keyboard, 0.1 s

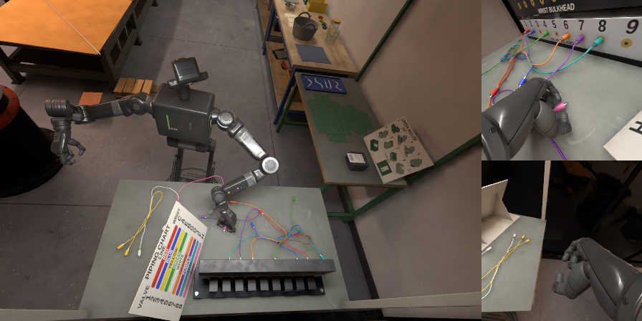R -583 893 553, 34 93 -11, -29 0 -96, 14, tips 18 26 106, 17 68 108, 6 44 74, -10 40 66, -22 40 59. L 97 1209 373, -16 94 -32, -89 0 45, 15, tips 18 -26 107, 17 -67 108, 7 -44 69, -10 -42 60, -22 -39 55. Base. Camera 2057, 12 81 57, 99 -15 0

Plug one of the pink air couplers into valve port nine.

-
